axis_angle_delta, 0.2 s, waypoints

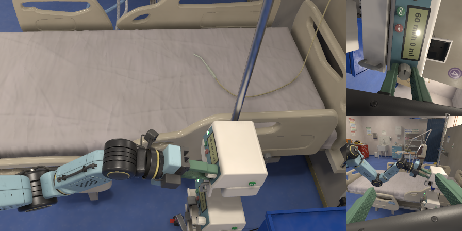R 443 -107 1426, -17 98 -7, 95 19 25, 110. L 540 348 1248, 94 0 -34, 34 -10 93, 24. Camera 406 -25 1928, 8 62 -78, 100 -8 4

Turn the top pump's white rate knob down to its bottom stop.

right position: 0.0 0.0 0.0
left position: 0.0 0.0 0.0; rotation: -0.11 -0.87 0.48 0.2; gripper: 4.1
